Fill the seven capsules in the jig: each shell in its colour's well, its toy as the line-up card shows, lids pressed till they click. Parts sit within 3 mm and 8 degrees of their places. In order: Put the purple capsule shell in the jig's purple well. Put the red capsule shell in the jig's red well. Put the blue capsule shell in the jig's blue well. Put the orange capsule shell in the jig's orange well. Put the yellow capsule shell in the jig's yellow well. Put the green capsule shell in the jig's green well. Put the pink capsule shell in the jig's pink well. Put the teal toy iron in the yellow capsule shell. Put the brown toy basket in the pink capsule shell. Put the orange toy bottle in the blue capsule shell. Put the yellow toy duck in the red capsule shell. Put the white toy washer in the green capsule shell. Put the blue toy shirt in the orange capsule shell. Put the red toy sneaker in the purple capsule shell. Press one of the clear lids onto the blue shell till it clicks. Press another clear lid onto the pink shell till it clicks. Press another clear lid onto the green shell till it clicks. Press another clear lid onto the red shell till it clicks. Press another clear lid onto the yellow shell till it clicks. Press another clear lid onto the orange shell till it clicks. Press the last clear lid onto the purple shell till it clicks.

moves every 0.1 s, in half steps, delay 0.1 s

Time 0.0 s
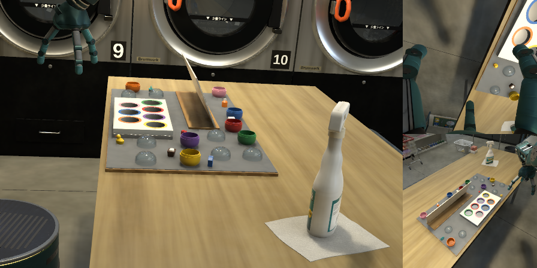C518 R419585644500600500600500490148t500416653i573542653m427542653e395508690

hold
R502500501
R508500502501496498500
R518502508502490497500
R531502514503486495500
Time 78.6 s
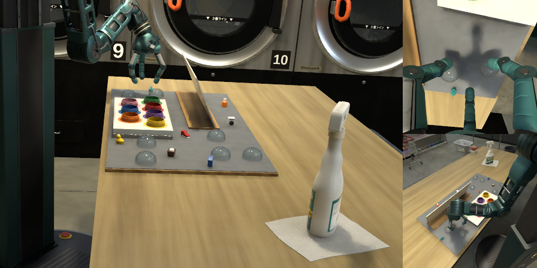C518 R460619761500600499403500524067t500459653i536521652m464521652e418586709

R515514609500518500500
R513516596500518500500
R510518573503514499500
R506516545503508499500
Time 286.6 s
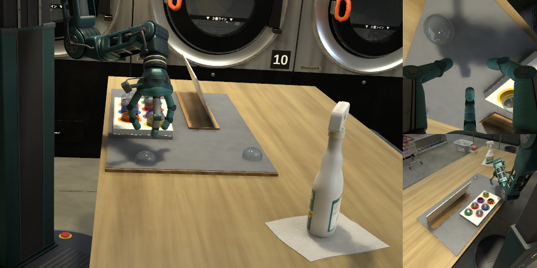C518 R477621622500600501480499598066t500459652i535520652m464521652e421577678

R492510419498514499500
R495500441498510499500
R498496471
hold
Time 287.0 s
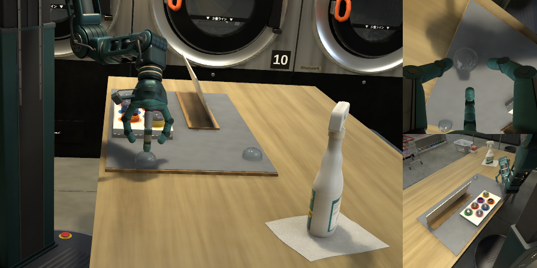C518 R475623605500600501491499600066t500459652i535520652m464521652e427574668

R500500500499500502500
hold
hold
R502522501
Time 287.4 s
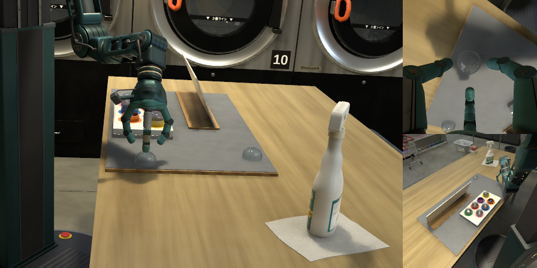C518 R475623604500600500492500600066t500459652i535520652m464521652e428574668

R502542501
R502548501
R501540498
R500524500
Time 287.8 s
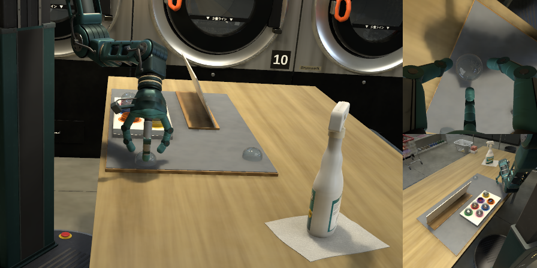C518 R475629604500600500492500600066t500459652i535520652m464521652e428574668

R500508500
hold
R500500500
Rt500502500i498499500m502499500
Rt500505500i496498500m504498500
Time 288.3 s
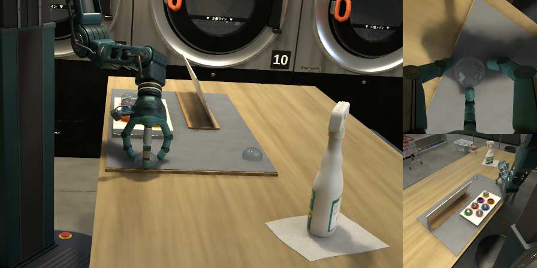C518 R476633604500600500492500600065t500459652i535520652m464521652e428574668

hold
Rt500505500i496498500m504498500
Rt500504500i496498500m504498500
Rt500504500i496498500m504498500
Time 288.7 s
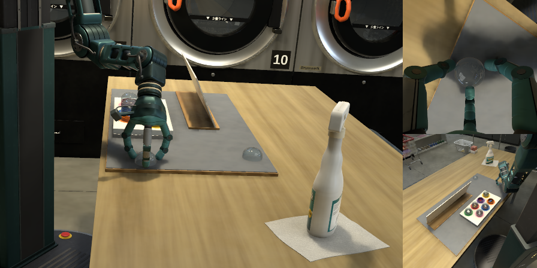C518 R476633604500600500492500600055t500465652i531518652m469518652e428574668

Rt500504500i496498500m504498500
Rt500500501i499500500m500500501
Rt500503499i495497499m504498499
Rt500507498i491495497m508495497
Rt500509497i488493496m511493496
Ri489494496
R499496502
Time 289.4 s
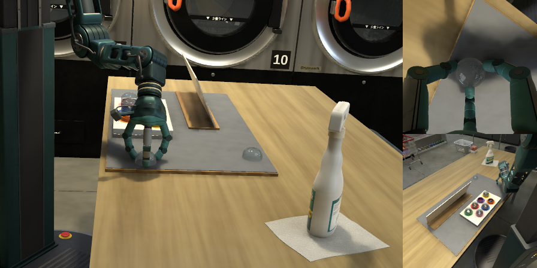C518 R476633604500600500492500600049t500468652i528516652m472516652e428574668

R498482508
R495466520500498500500
R487462550500496500500
R479468578500496500500
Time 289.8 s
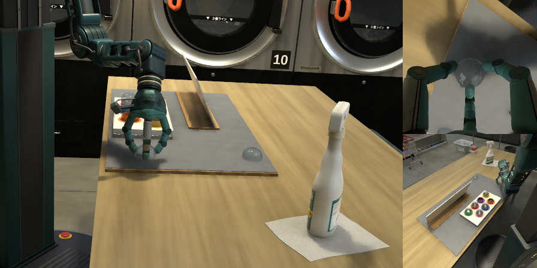C518 R475629607500600500491500600048t500468652i528516652m472516652e426575669

R474472591500494500500
R474474594500494500500
R474476594502494501500
R475476592502494501500
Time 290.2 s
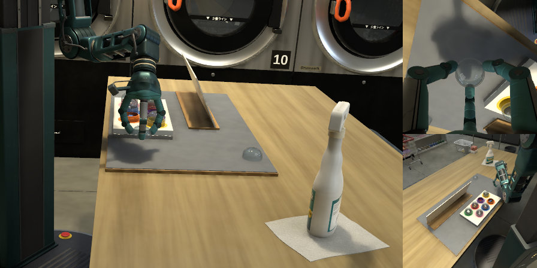C518 R470623624500600499487501599048t500468652i528516652m472516652e416578681

R475478592502494501500
R474480594502494501500
R473482596
R474484594502496501500
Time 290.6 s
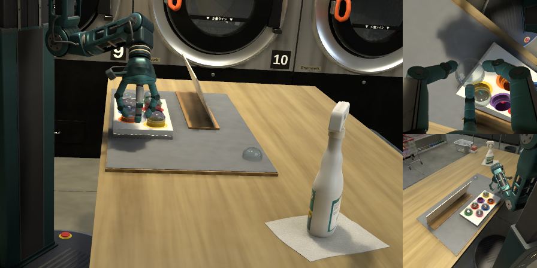C518 R464618647500600499483501598048t500468652i528516652m472516652e405579689

R474488594502494501500
R476496588503494499500
R481504572503496499500
R487510553502498501500
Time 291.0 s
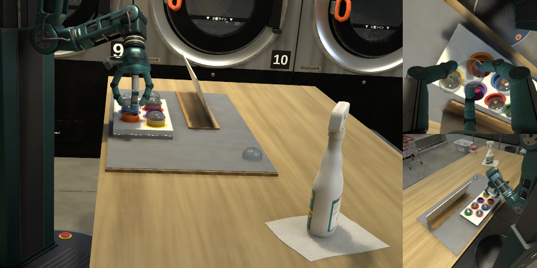C518 R459616666500600499479501598048t500468652i528516652m472516652e393578690

R494508526502498501500
R499504509
hold
hold
R502514501
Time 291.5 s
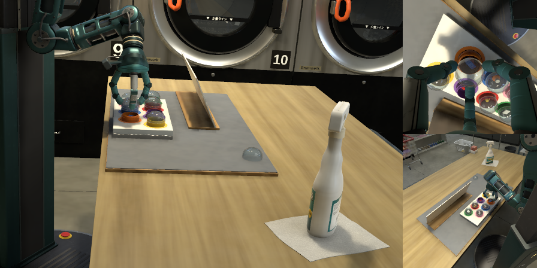C518 R458617671500600500478500597048t500468652i528516652m472516652e390577688

R502528501
R502532501
R500528500
R500518500
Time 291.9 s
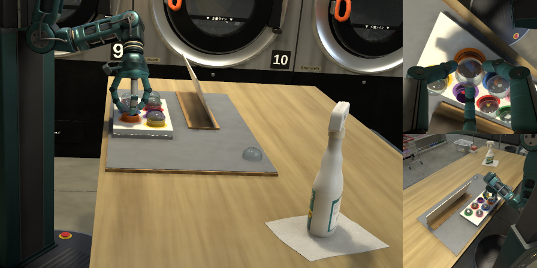C518 R458621671500600500478500597048t500468652i528516652m472516652e389577688

hold
R499504502
hold
hold
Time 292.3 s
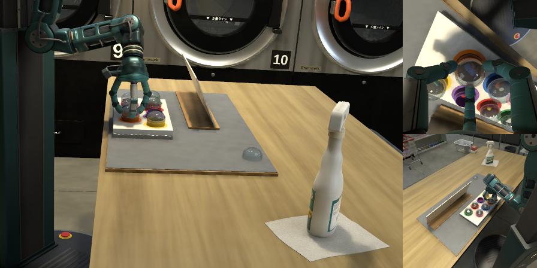C518 R458623671500600500478500597048t500468652i528516652m472516652e389577688

R502504501t500511497i487493496m512492496
R502506501t500518493i478487490m522487490
R502510501t500523490i472484486m527483486
R500512500t500524490m527484486
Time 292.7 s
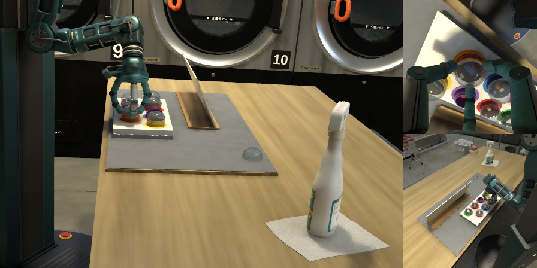C518 R458624671500600500478500597048t500468652i528516652m472516652e389577688

R500516500i472483486
R500520500t500523491m526484487
R500520500m526484487
R502520501
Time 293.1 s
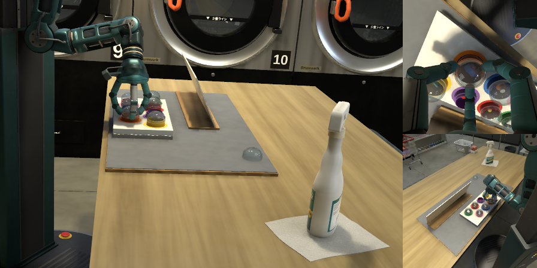C518 R458625671501600500478500597047t500468652i528516651m473516651e389577688

hold
hold
R499510502
R499502502
R500496500
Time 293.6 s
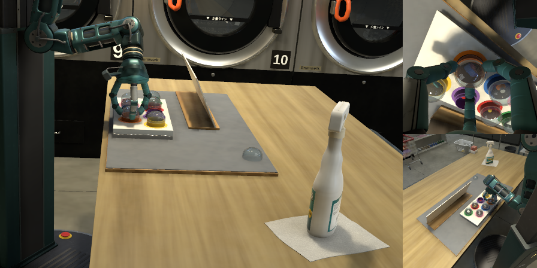C518 R458625671501600500478500597047t500468652i528516651m473516651e389577688

R500490500
R500490500
hold
R500498500
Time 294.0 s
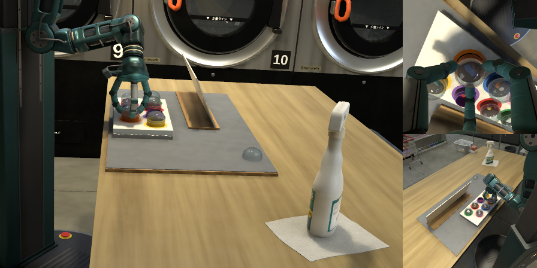C518 R458623671500600500478500597047t500468652i528516652m473516651e389577688

hold
hold
R500504500
R499510497
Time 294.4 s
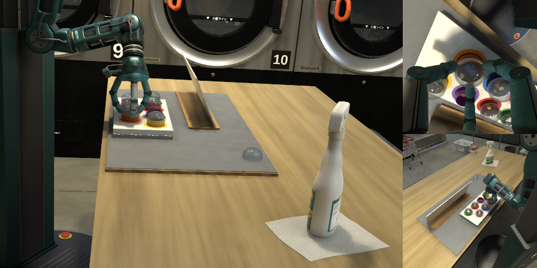C518 R458623671500600500478500597047t500468652i528516652m473516651e389577688

hold
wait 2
Rt500512496i485491494m514492494
Rt500499500i499500500m501500500
Ri501500500m499500500
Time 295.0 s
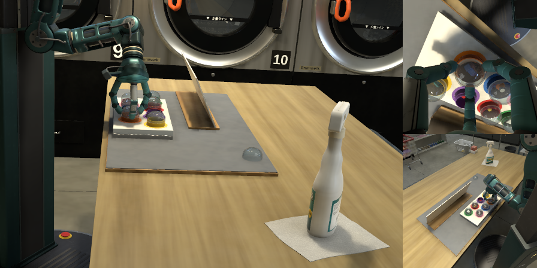C518 R458624671500600500478500597048t500468652i529516652m473516651e389577688

Rt500499500i501501500m499501500
Rt500499500i501501500m499501500
Rt500498500i502501500m498501500
Rt500493500i505503500m494503500
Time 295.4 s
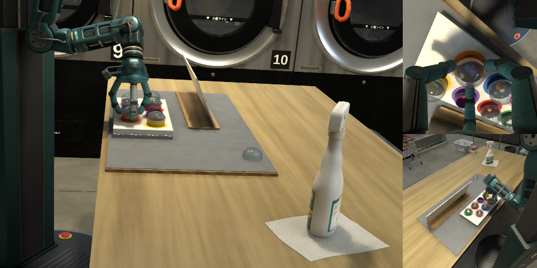C518 R458624671500600500478500597052t500466652i531518652m471517651e389577688

Rm494503501
hold
hold
R502486501
